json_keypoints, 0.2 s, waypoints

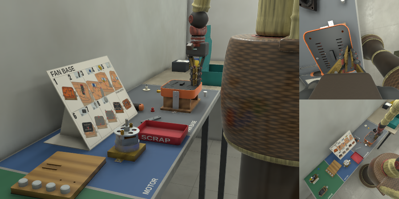R 417 -287 119, 0 0 -100, -100 -1 0, 7. Base. Camera -88 995 414, 49 -83 -27, -86 -51 0
{"arm": {"points": [418.0, -287.7, 239.0, 431.0, -287.1, 119.0, 403.8, -287.5, 119.1]}, "base": [0.0, 0.0, 0.000]}

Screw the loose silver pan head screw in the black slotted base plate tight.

{"arm": {"points": [415.0, -287.9, 238.3, 424.2, -291.5, 118.3, 405.5, -284.6, 118.3]}, "base": [0.0, -0.1, 0.000]}
